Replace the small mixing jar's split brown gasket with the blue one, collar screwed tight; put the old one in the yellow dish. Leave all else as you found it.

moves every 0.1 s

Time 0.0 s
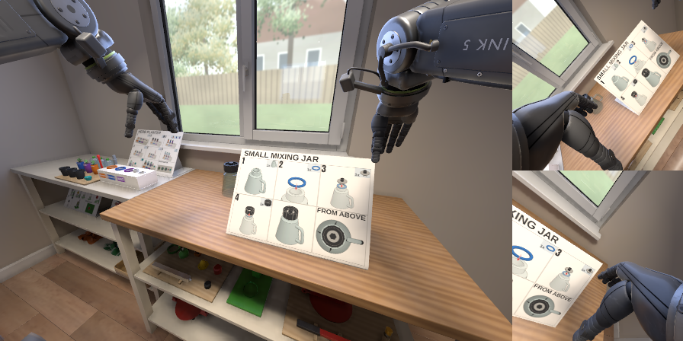C519 R564518340500600500557500582081t513490603i518589604m503590605r489590602l476588586e555500250 L442508350500600500443500418080t513510603i518411604m503410605r489410602l476412586e411501270 E535519

R500499498 L500499498
E491503
E469511
E438522
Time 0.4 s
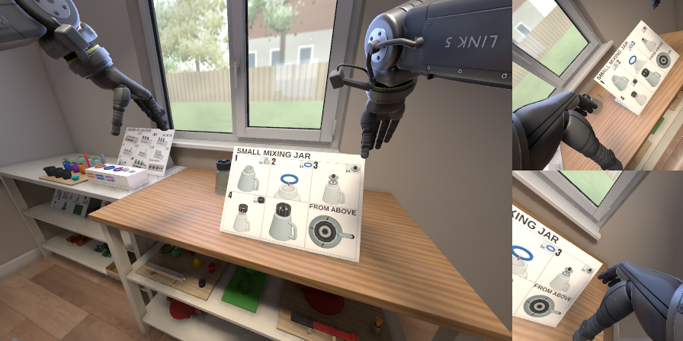C521 R556517345500600500551500586081t513490603i518589604m503590605r489590602l476588586e554500254 L434507346500600500449500414080t513510603i518411604m503410605r489410602l476412586e409500264 E531521

E405534
E377544
L501499499 E360551
E355553
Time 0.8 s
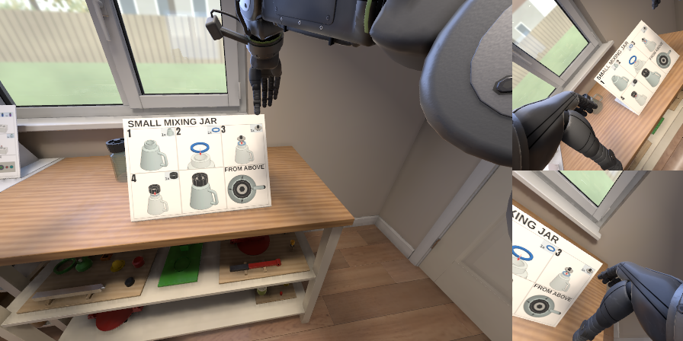C531 R492513358500600500502500600081t513490603i518589604m503590605r489590602l476588586e534496278 L385503299500600500498500400080t513510603i518411604m503410605r489410602l476412586e403496215 E501531

E363550
E383542
E414531
E449518
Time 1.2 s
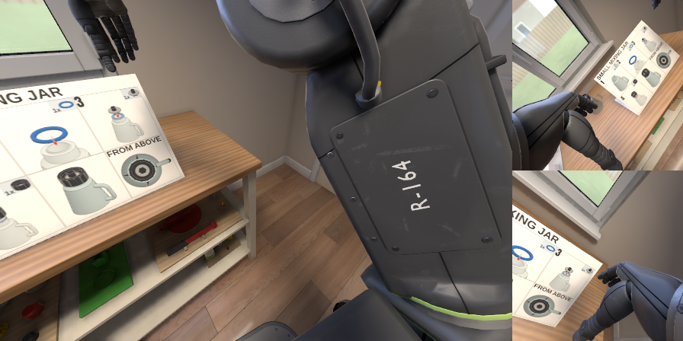C541 R432510341500600500455500589081t513490603i518589604m503590605r489590602l476588586e507493290 L366500239500600500545500411080t513510603i518411604m503410605r489410602l476412586e421493173 E474541

hold
hold
hold
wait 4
R502497500e499498500 L502496499e500497500
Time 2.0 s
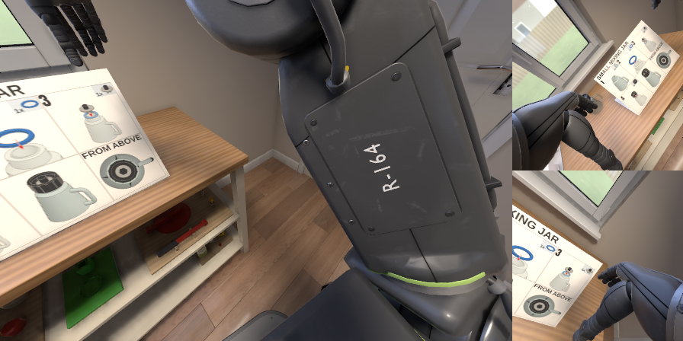C542 R427510338500600500450500587081t513490603i518589604m503590605r489590602l476588586e504492291 L366500232500600500550500413080t513510603i518411604m503410605r489410602l476412586e424493169 E471543

R502492500e499492500 L502491499e500492500
R502485500e499486500 L502484499e499485500
R501478499e499480500 L502478500e499479500
R501472499e498476501 L501472500e499474501
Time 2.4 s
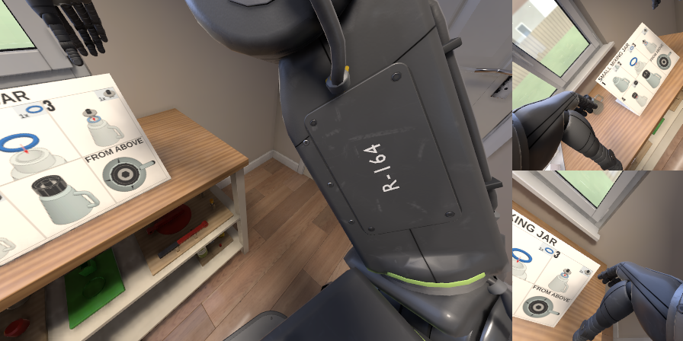C542 R427510338500600500450500587081t513490603i518589604m503590605r489590602l476588586e504492290 L366499232500600500550500413080t513510603i518411604m503410605r489410602l476412586e425493169 E471543

R501466499e496475501 L501466500e499470503
R502465500e496474501 L501466500e499470503
R502466500e496474500 L502466500e499470503
R502469500e498473500 L502468499e499471501
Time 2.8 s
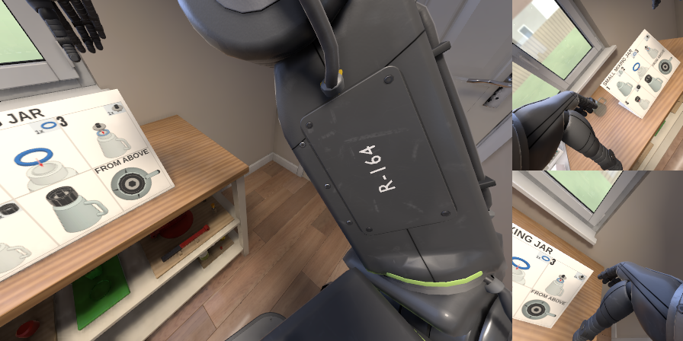C542 R427508338500600500451500587081t513490603i518589604m503590605r489590602l476588586e504493291 L366498232500600500550500413080t513510603i518411604m503410605r489410602l476412586e424492170 E471543

R502470499e498472500 L502469499e499471500
R502470499e499472500 L502470499e500471500
R502472499e500472500 L502472499e499472500
R502471500e499473500 L502471500e499472500
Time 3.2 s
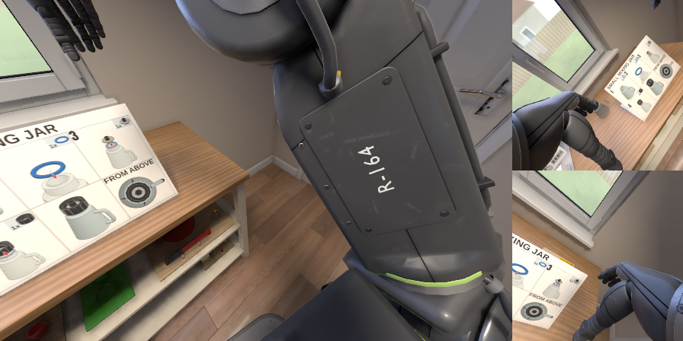C542 R427508338500600500450500587081t513490603i518589604m503590605r489590602l476588586e503493291 L366498232500600500550500413080t513510603i518411604m503410605r489410602l476412586e424492170 E471543

R502471500e499473500 L502471500e499472501
R502472500e499472500 L501472500e499472500
R501472499e499472500 L501472499e499472500
R501471499e499472500 L502470499e499471500
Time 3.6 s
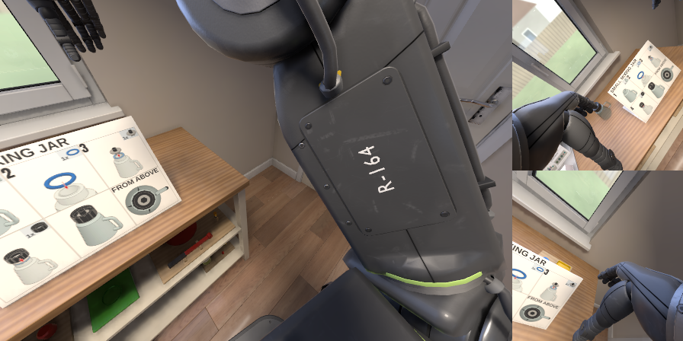C542 R427508338500600500451500587081t513490603i518589604m503590605r489590602l476588586e504493291 L366498232500600500550500413080t513510603i518411604m503410605r489410602l476412586e424492170 E471543

R502469499e498472500 L502469499e500470501
R502471499e499472500 L502470499e499472500
R502471500e499473500 L502470500e499472501
R502472500e499472500 L502471500e499472500
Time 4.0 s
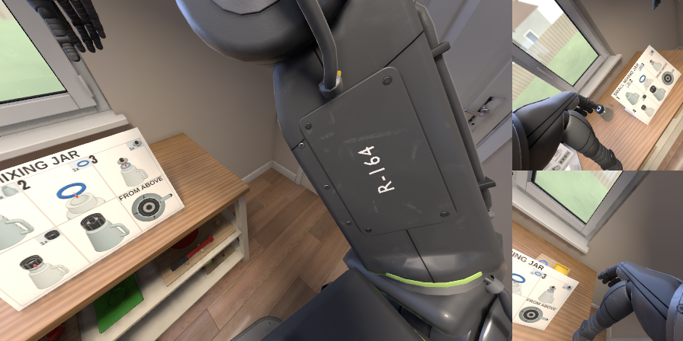C542 R427508338500600500450500587081t513490603i518589604m503590605r489590602l476588586e504492291 L366498232500600500550500413080t513510603i518411604m503410605r489410602l476412586e424491170 E471543

R502471500e499472500 L502471500e499472500
R502473499e501471500 L502473499e499473499
R502477499e503470500 L502477499e500474497
R502483499e503477500 L502484499e500480497
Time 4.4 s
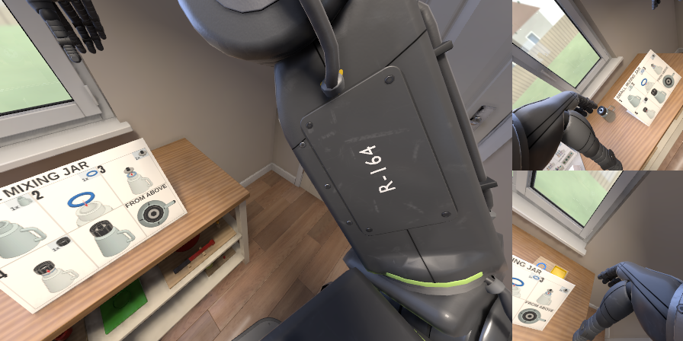C542 R427509338500600500450500587081t513490603i518589604m503590605r489590602l476588586e504493291 L366499232500600500550500413080t513510603i518411604m503410605r489410602l476412586e425492170 E471543

hold
L502495500
L501497500
hold
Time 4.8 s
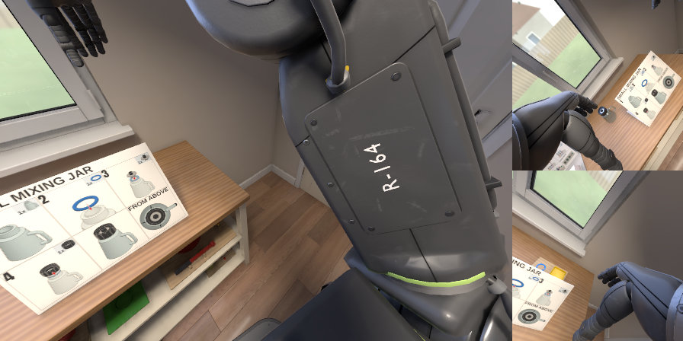C542 R427510338500600500450500587081t513490603i518589604m503590605r489590602l476588586e505492291 L366500232500600500550500413080t513510603i518411604m503410605r489410602l476412586e425493169 E471543

hold
hold
hold
B503504504
B507511512
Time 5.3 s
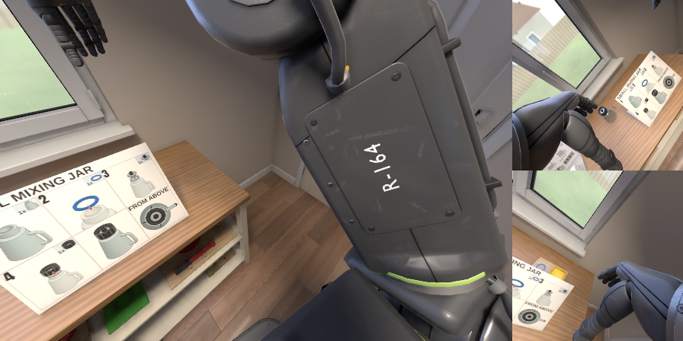C542 R427510338500600500450500587081t513490603i518589604m503590605r489590602l476588586e504492291 L366499232500600500550500413080t513510603i518411604m503410605r489410602l476412586e424493169 E471543

B512520521
B517528529
B522535537
B525542544
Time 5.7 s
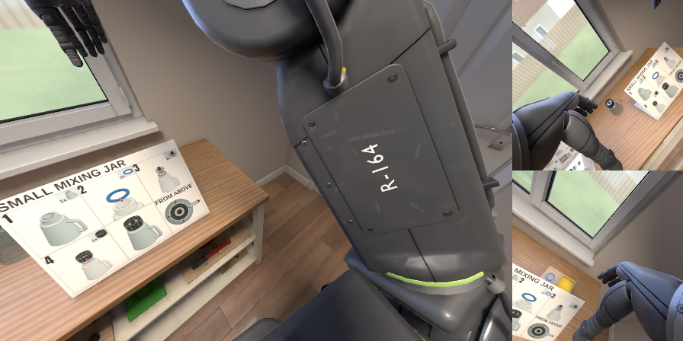C542 R427510338500600500450500587081t513490603i518589604m503590605r489590602l476588586e503493291 L365500232500600500550500413080t513510603i518411604m503410605r489410602l476412586e424493169 E471543

B528548549
B531553554
B533556558
B534559561
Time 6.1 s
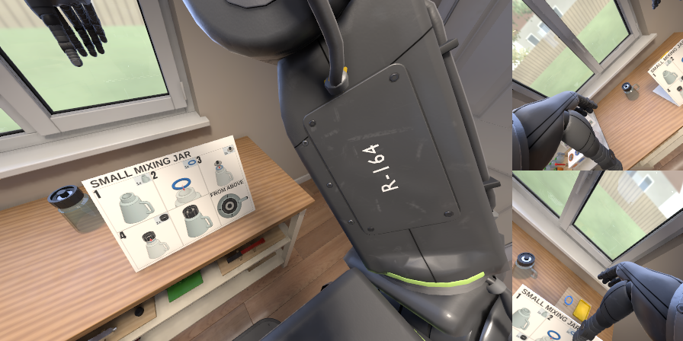C542 R427510338500600500450500587081t513490603i518589604m503590605r489590602l476588586e504492290 L365500232500600500550500413080t513510603i518411604m503410605r489410602l476412586e424493169 E471543

B534561562
B535561562
B534559561
B533557559
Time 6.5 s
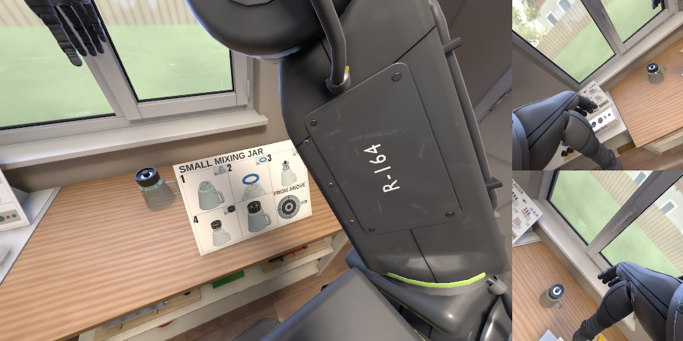C542 R427510338500600500450500587081t513490603i518589604m503590605r489590602l476588586e505492290 L366500231501600500550500413080t513510603i518411604m503410605r489410602l476412586e425493169 E471543

B531553555
B528548551
B525543545
B522536538
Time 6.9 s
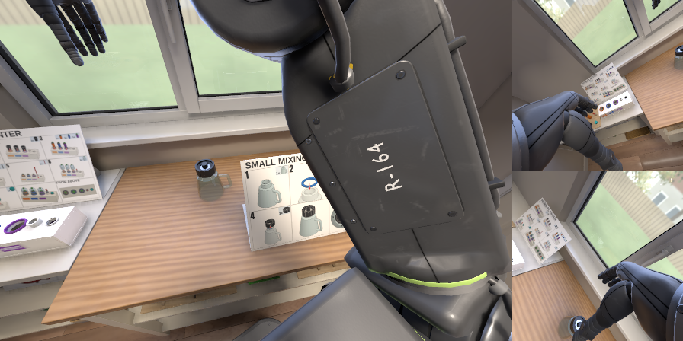C542 R427510338500600500451500587081t513490603i518589604m503590605r489590602l476588586e506492290 L366500232500600500550500413080t513510603i518411604m503410605r489410602l476412586e426493169 E471543

B518529530
B513521522
B508513513
hold
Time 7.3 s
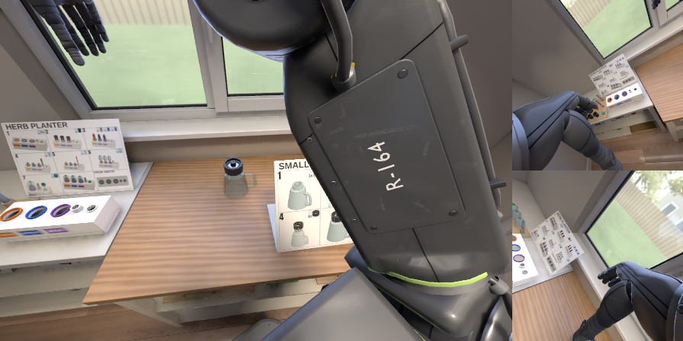C542 R428510338501600500451500587081t513490603i518589604m503590605r489590602l476588586e507492291 L366500232501600500550500413080t513510603i518411604m503410605r489410602l476412586e426493169 E471543

hold
hold
hold
hold
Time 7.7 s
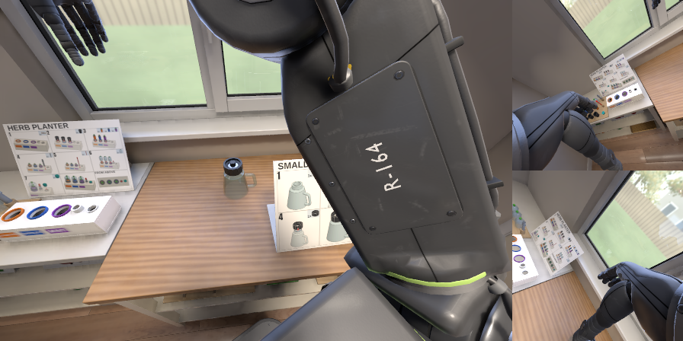C542 R427509338500600500450500587081t513490603i518589604m503590605r489590602l476588586e504492291 L366499232500600500550500413080t513510603i518411604m503410605r489410602l476412586e424493169 E471543

hold
hold
hold
hold
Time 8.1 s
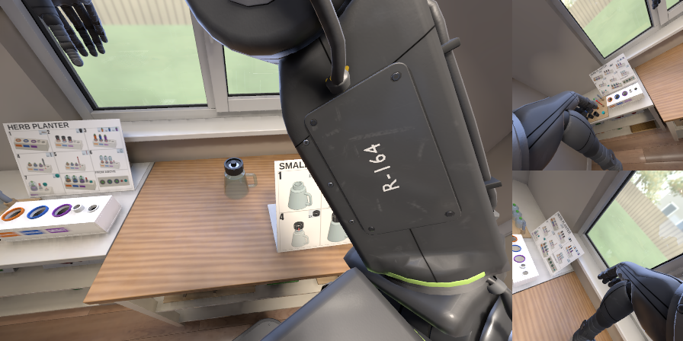C542 R427510338500600500450500587081t513490603i518589604m503590605r489590602l476588586e505492291 L366500232500600500550500413080t513510603i518411604m503410605r489410602l476412586e425493169 E471543

hold
hold
hold
hold
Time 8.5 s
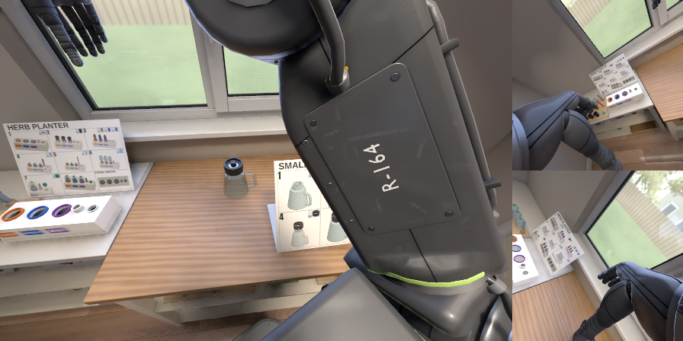C542 R427510338500600500450500587081t513490603i518589604m503590605r489590602l476588586e505492291 L366500232500600500550500413080t513510603i518411604m503410605r489410602l476412586e425493169 E471543

Ri501500500r500491501l500498501
Rm501500500r500464495l502480506
Ri502500500m502500500r502447473l505455497
Rr502458456l506449473
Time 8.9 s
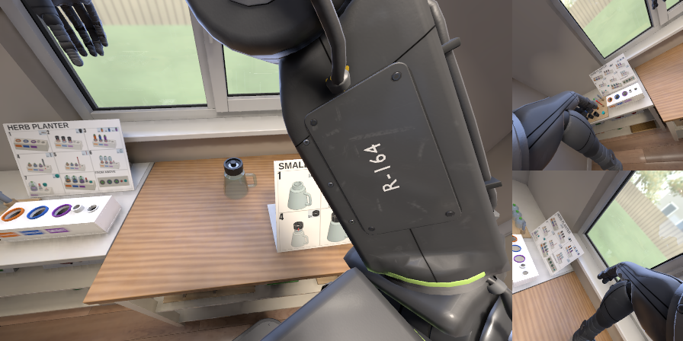C542 R427510338500600500450500587081t513490603i519589604m504590605r489564601l478575591e505492291 L366500232500600500550500413080t513510603i518411604m503410605r489410602l476412586e425493169 E471543

Rl503469461
Rl502491469
Rl500500489
Rr500500496l501500496
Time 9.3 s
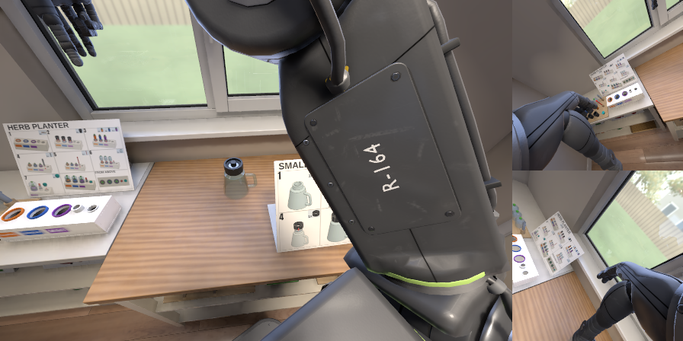C542 R427510338500600500450500587081t513489603i520589604m505590605r491533559l482532552e505492291 L366500232500600500550500413080t513510603i518411604m503410605r489410602l476412586e425493169 E471543

Rr500501497 Lt500501500i500498500
Lt500507497i500492496m500495498r500498499
Rr500500499 Lt500514493i500488493m500490494r500492496l500496497
Lt499517489i500483489m500483488r500486492l499491493
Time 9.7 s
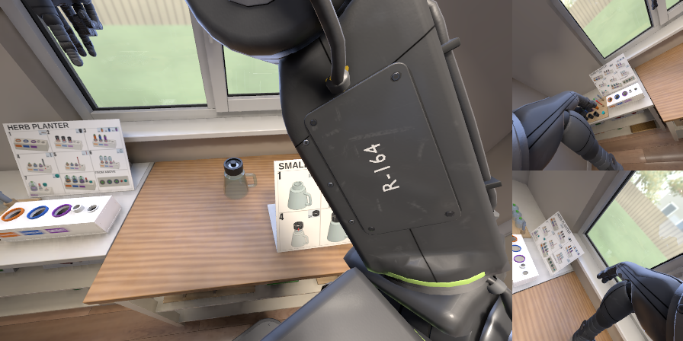C542 R427510338500600500450500587081t513489603i520589604m505590605r491534556l482533551e505492291 L366500232500600500550500413080t513517601i518406602m503406603r489407601l476412585e425493169 E471543

Lt500514489i500485489m500487491r500485490l498485486
Lt499507493i500489491m500491493l498487488
Lt500503496m500494496r500494495
Li500497496r500495496
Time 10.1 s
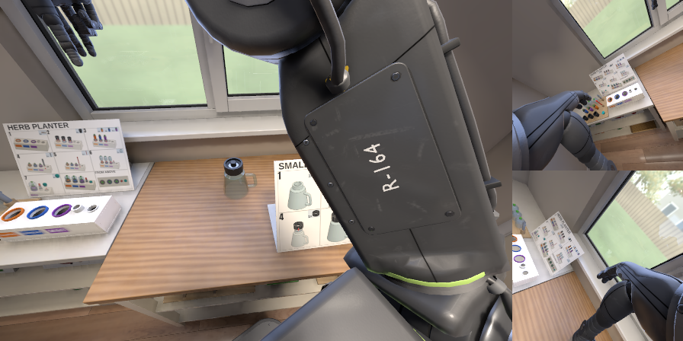C542 R427510338500600500450500587081t513489603i520589604m505590605r491534556l482532551e505492291 L366500232500600500550500413080t512530590i518391592m503391593r489392591l475399574e425493169 E471543

Lt501501499m500498498r500497497l499497496
R501500499499500501500 Ll499497496
R498504500497501504500
R491510500492503509500
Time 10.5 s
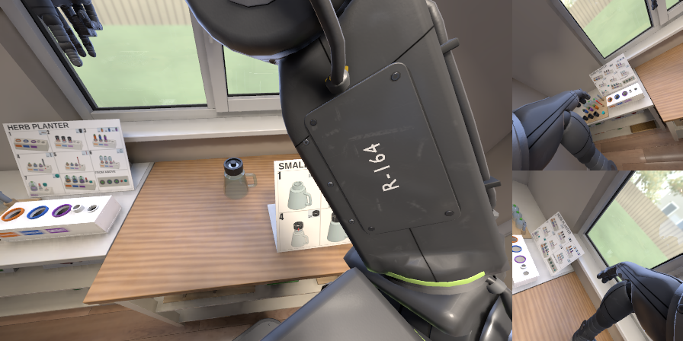C542 R426510338499600499451500587081t513489603i520589604m505590605r491534556l482532551e505492291 L366500232500600500550500413080t513531589i518390590m503389591r489389588l475397573e425493169 E471543

R483517500486505517500
R474523499477508524500
R467527497468512531500
R462527495458518538500
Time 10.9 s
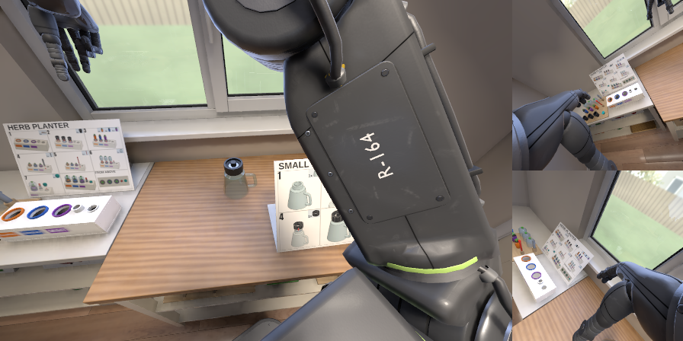C542 R418517337476595479456509590081t513489603i520589604m505590605r491534556l482532551e506495297 L366500232500600500550500413080t513531589i518390589m503389591r489389588l474397572e425493170 E471543

R460525495448524543500
R462519498436531545500
R468512505424537546500
R477507517413543546500
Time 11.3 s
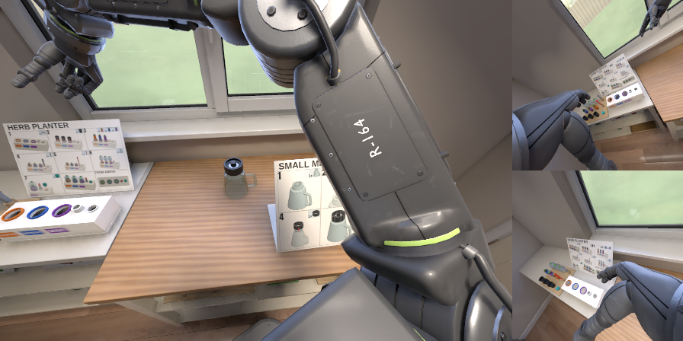C542 R403522335429546447470549582081t513489603i520589604m505590605r491534556l482532550e512501309 L366500232500600500550500413080t513531589i518390589m503389591r489389588l474396572e425493169 E471543

R490507532402548544500
R506514548393551541500
R523526561387553539500 Ll500498498
R540544569383554537500
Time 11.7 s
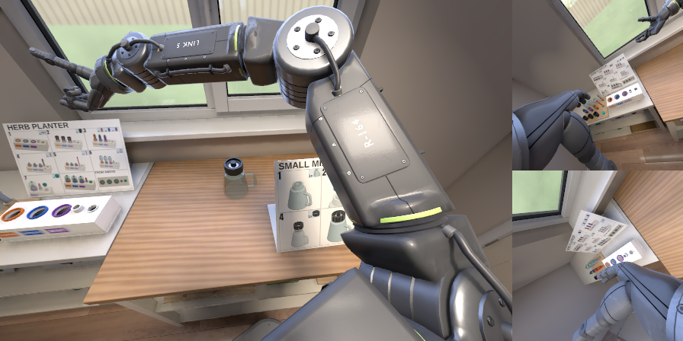C542 R401523348407462494462592511081t513489603i520589604m505590605r491534556l482532550e521512324 L366500232500600500550500413080t513531589i518390589m503389591r489389588l474396571e425493169 E471543

R556564569382555535500e541555538
R570582562384556534500e543553531
R581588550390558534500e544547523
R588585539398561534500e545539516
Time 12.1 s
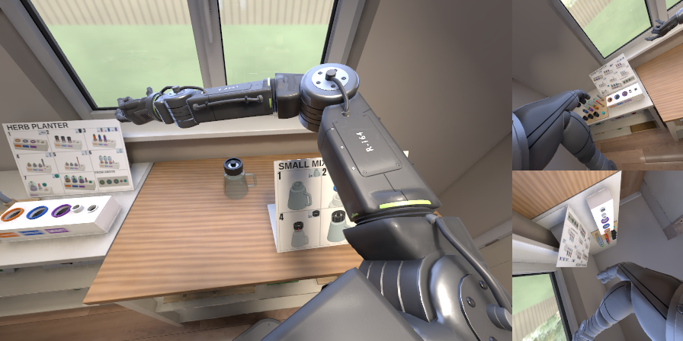C542 R421546372448492585419537454081t513489603i520589604m505590605r491534556l482532550e535529335 L366500232500600500550500413080t513531589i518390589m503389591r489389588l474395570e424493169 E471543

R593573530406564533500e544531510
R593558523415566532500e543522505
R589543515424565530500e540513501
R581530507434562528500e537506498
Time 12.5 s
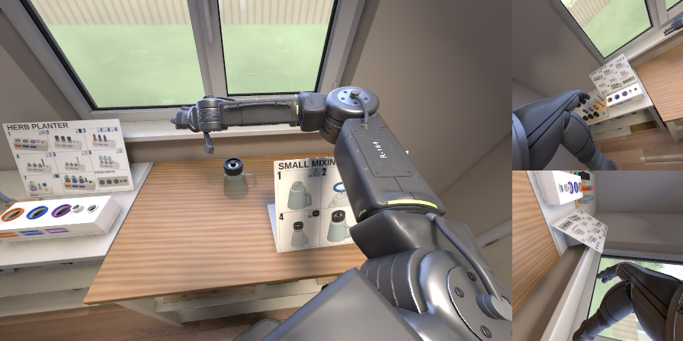C542 R451569381498570571403481516081t513489603i520589604m505590605r491534556l482532550e549538337 L366500232500600500550500413080t513531589i518390589m503389591r489389588l474395570e424493169 E471543

R571520500444557524500e532504497
R560513494453551519500e528502496
R549508491462543515500e522501496
R537504491470533511500
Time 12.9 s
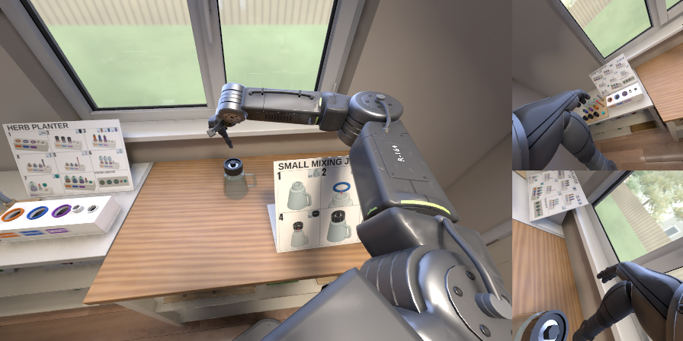C542 R472577379504598519436488575081t513489603i520589604m505590605r491534556l482532550e559539336 L366500232500600500550500413080t513531589i518390589m503389591r489389588l474395570e424493169 E471543

R525502492479523507500
R515500495488514504500
R508499497494507501500
hold
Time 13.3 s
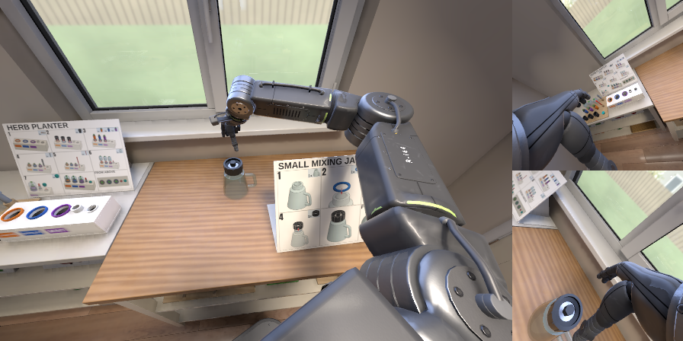C542 R478577377500600501453499588081t513489603i520589604m505590605r491534556l482532550e563539335 L366499232500600500550500413080t513531589i518390589m503389591r489389588l474395570e424493169 E471543

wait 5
R501499499
hold
hold
R501509499500504500500 L506506505503501497500e494506495
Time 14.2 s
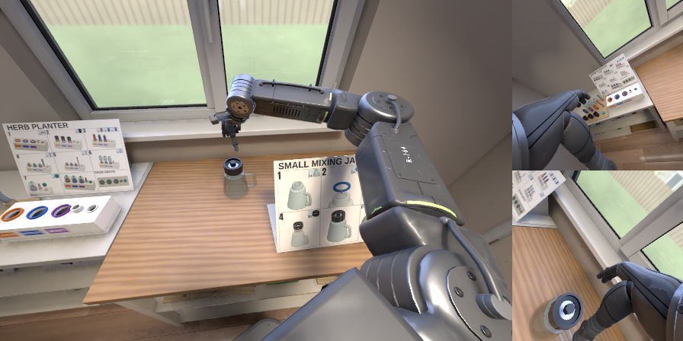C542 R478577377500600500454500589081t513489603i520589604m505590605r491534556l482532550e562539335 L366499232500600500550500413080t513531589i518390589m503389591r489389588l474395570e424493169 E471543

R501520499500508500500 L511515513505503494500e486515490
R500533499501513500500 L518526524509505490500e476527484
R499540500501515500500e491509504 L523535532512506487500e473532482
R499537500501513501500e491504503 L528541538514507484500e474533483
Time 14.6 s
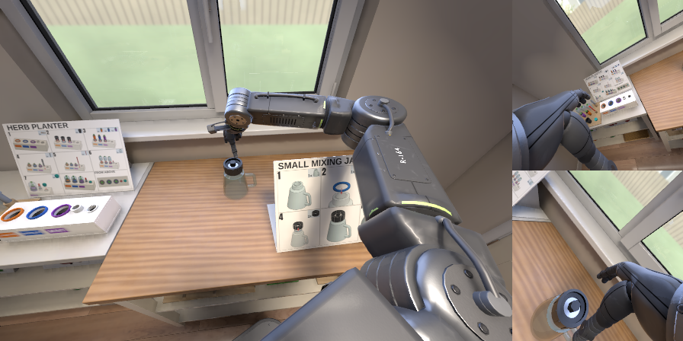C542 R478585377500600500464500593081t513489603i520589604m505590605r491534556l482532550e561541336 L370506238509599507546502411080t513531589i518390589m503389591r489389588l474395570e418499165 E471543

R500530499e493502502 L531544540515507482500e470537486
R501518499500504500500 L533546541515507481500e465544489
L534547542516507480500e457554494
L533547543515507480500e454560500
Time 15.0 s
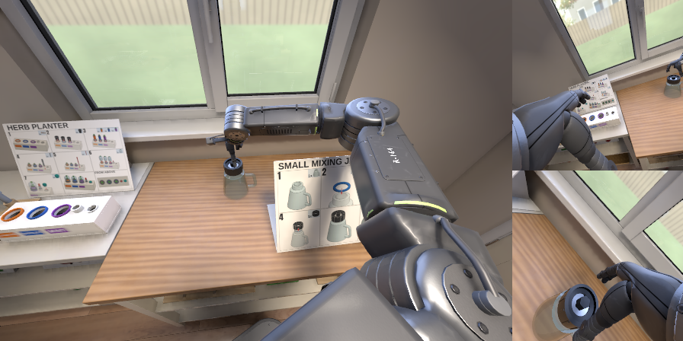C542 R478593377500600500471500596081t513489603i520589604m505590605r491534556l482532550e559542337 L380521252529593522541509409080t513531589i518390589m503389591r489389588l474395570e408512161 E471543

L533547544515507480500e458557505
R501500499 L534547544514507480500e466548509
L535547545514506480500e472539512
L535547545513505479500e475534515
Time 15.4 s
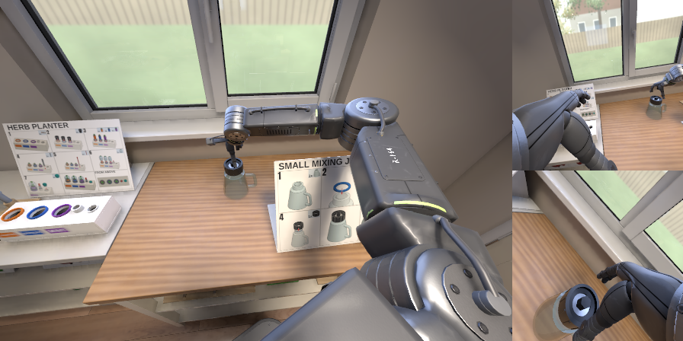C542 R478594377500600500471500596081t513489603i520589604m505590605r491534556l482532550e559542337 L391536267550580533536515408080t513531589i518390589m503389591r489389588l474395570e397528163 E471543

L535546545512505479500
L534546545511504479500
L534546546510503479500
L534546547509503479500
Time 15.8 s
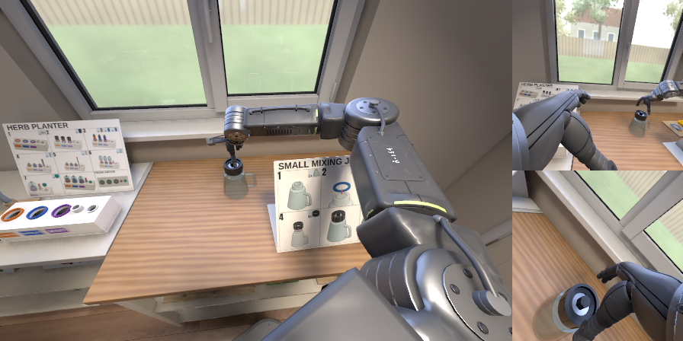C542 R478594377500600500471500596081t513489603i520589604m505590605r491534556l482532550e559542337 L402550282568562538535518408080t513531589i518390589m503389591r489389588l474395570e388540170 E471543

L535545547509502479500
L535544548508502480500
L535544548507501481500
L536543549506501482500
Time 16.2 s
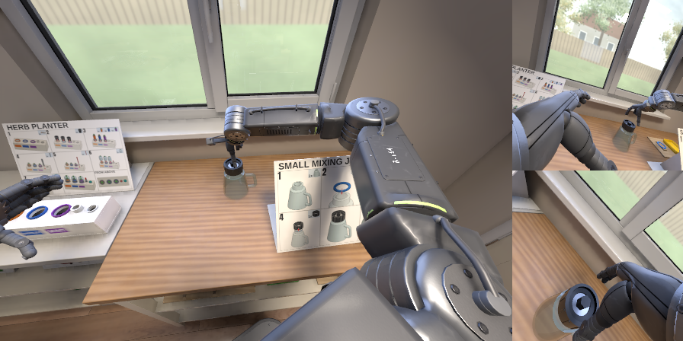C542 R478594377500600500471500596081t513489603i520589604m505590605r491534556l482532550e559542337 L413563297581542541536518409080t513531589i518390589m503389591r489389588l474395570e381560184 E471543

L537542550505501483500
L538540551504500484500
L539539551503500485500
L539539551502499487500
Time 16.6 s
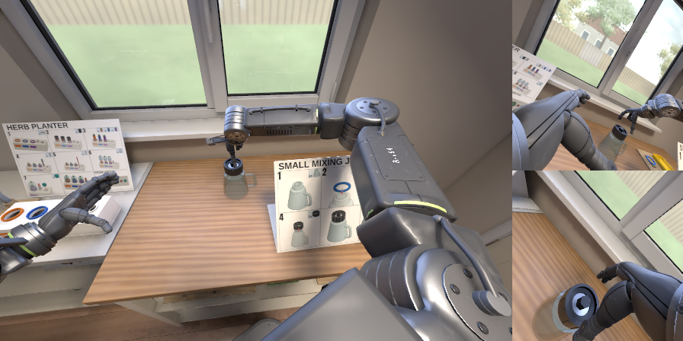C542 R478594377500600500471500596081t513489603i520589604m505590605r491534556l482532550e559542336 L424576314588523541539516409080t513531589i518390589m503389591r489389588l474395570e382580201 E471543

L539538552501499488500
L539538552500498490500
L539537552499498491500
L538537552498498493500
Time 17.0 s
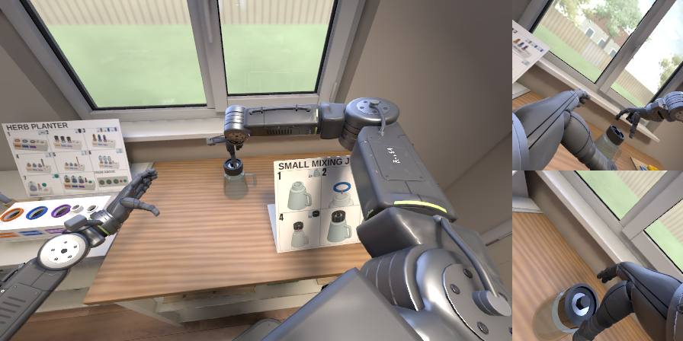C542 R478594376500600500471500596081t513489603i520589604m505590605r491534556l482532550e559542336 L436587330590512542541512410080t513531589i518390589m503389591r489389588l474395570e389593219 E471543

L538537552498497494500
L538537551497497495500
L539538551496497496500
L539538551496497497500
